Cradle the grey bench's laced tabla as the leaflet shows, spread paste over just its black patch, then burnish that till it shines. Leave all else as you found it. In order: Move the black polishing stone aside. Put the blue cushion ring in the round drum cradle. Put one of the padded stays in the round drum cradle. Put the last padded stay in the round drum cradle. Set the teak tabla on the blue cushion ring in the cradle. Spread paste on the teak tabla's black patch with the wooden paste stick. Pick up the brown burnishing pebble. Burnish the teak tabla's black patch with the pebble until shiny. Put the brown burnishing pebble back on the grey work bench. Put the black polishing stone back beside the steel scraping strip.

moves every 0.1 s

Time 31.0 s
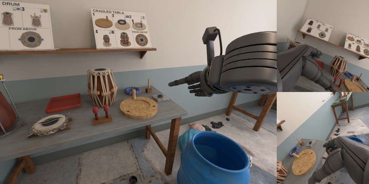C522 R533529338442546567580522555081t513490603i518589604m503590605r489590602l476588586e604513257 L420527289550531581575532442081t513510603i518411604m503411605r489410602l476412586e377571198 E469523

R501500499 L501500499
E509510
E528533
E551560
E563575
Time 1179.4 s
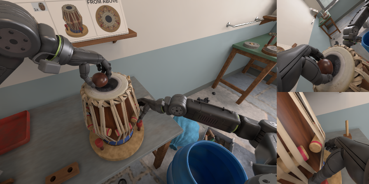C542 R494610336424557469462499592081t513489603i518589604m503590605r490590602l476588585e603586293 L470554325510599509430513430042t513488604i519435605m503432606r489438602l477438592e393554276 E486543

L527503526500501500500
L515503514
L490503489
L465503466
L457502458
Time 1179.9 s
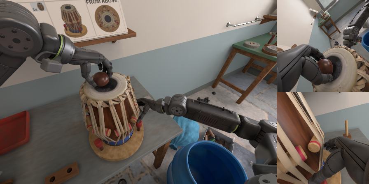C542 R494610336424557469462499592081t513489603i518589604m503590605r490590602l476588585e602586292 L468554323510599510430514430041t513487604i519435605m503432606r489437602l477438592e393554276 E486543

L477502477
L506502505
L533502531
L542503539
L524502521
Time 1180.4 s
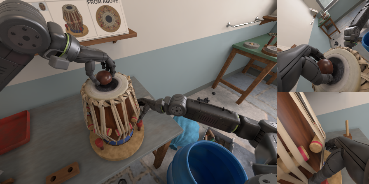C542 R494610336424557469462499593081t513489603i518589604m503590605r490590602l476588585e603586293 L474554329509599509429513430041t513488604i519435605m503432606r489438602l477438592e396554279 E486543

L497502495
L471502471
L460502461
L475503475
L499502498
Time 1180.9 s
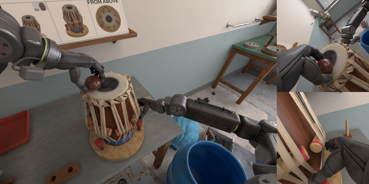C542 R494609336424557469462499592081t513489603i518589604m503590605r490590602l476588585e603586293 L465554320510599510430514430041t514487604i519435605m503432606r489437602l477438592e389556272 E486543

L525502524
L538503536
L527503524
L505503502
L479502478
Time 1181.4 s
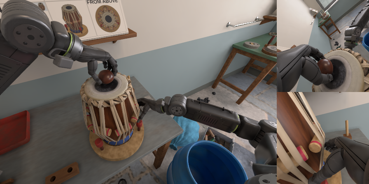C542 R494610336424557469462499592081t513489603i518589604m503590605r490590602l476588585e602586292 L473554328510599509430513430041t513487604i519435605m503432606r489437602l477438592e397554280 E486543

L465502465
Li498518496m501513496
L491503491
L517502517
L533502532
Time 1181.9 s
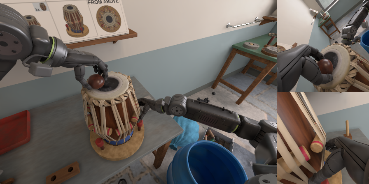C542 R494609336424557469462499593081t513489603i518589604m503590605r490590602l476588585e603586293 L469554324510599510430514430041t514488604i518435605m504433605r489438602l477438592e392556275 E486543

L529503527t500467490m501511497
L512502510
L486502484
L469502468
L470502470
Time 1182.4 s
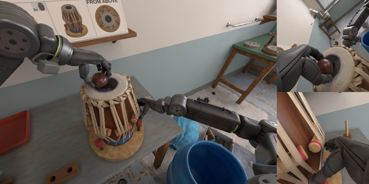C542 R494610336424557469462499592081t513489603i518589604m503590605r490590602l476588585e602586292 L468554323510599510430514430042t512488604i518435605m504432605r489437602l477438592e393555276 E486543

L484502484
L509502509
L529502528
L531503530
L520503518
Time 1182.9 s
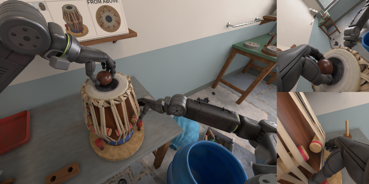C542 R494610336424557469462500593081t513489603i518589604m503590605r490590602l476588585e603586292 L473554328510599509429513430042t512488604i518435605m504432605r489437602l477438592e396555279 E486543

L493502491
L472501471t503467490i499517497m500512498
L467502466
L476502476
L503503502
